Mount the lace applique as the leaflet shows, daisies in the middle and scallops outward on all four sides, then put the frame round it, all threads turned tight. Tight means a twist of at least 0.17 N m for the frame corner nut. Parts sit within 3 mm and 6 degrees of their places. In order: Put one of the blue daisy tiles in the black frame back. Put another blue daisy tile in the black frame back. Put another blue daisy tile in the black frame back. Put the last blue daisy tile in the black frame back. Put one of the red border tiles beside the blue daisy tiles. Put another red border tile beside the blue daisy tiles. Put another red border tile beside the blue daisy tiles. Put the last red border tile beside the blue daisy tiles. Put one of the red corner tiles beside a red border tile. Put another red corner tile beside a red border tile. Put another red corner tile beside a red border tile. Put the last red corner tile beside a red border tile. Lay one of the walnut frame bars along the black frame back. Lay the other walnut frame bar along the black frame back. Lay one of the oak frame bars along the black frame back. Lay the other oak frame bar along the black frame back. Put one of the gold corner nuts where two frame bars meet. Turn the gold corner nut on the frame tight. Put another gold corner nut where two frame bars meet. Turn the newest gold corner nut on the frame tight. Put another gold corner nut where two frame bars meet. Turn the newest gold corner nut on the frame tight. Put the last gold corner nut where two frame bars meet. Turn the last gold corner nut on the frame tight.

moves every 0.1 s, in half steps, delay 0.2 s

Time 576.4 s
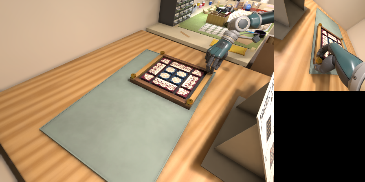C541 R596615425497600497422495438035t515521624i523572625m506573625r490540566l479539559e694549447

hold
R499496496
R499498496
hold
hold
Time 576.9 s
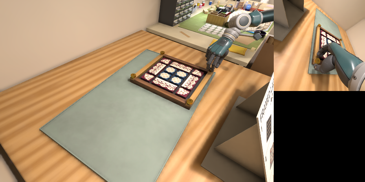C541 R596613425497600497421495438035t515521624i523572625m506573625r490540566l479539559e694548447

R502486498
R502472498
R500456498
R500444498
R501440496
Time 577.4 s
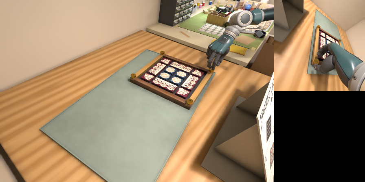C541 R597609425497600497422496438035t515521624i523572625m506573625r490540566l479539559e695547447

R499444496
R499464496
R500480498
hold
hold
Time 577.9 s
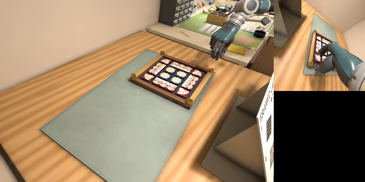C541 R596596425497600497421496438035t515521624i523572625m506573625r490540566l479539559e696545447

hold
hold
hold
hold
hold
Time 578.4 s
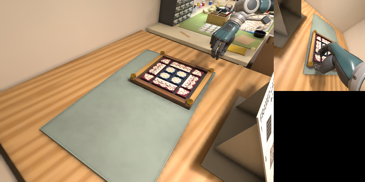C541 R597596425497600497421496438035t515521624i523572625m506573625r490540566l479539559e696545447

hold
hold
hold
hold
hold
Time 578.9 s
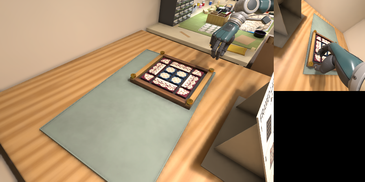C541 R597596425497600497421496438035t515521624i523572625m506573625r490540566l479539559e696545447

done
